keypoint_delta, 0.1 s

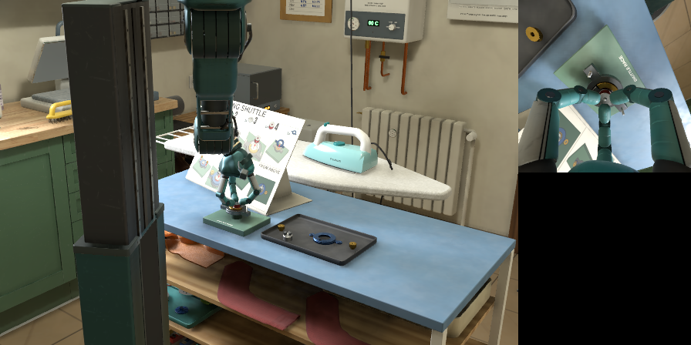R -59 633 1568, 0 100 0, -97 0 26, 14, tips 0 -16 137, 15 9 136, -11 6 136. Base. Camera 691, 0 32 95, 100 -1 0

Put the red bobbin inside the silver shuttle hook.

R500505500486500504514500497t500503498i494499497m506497496 B500500500
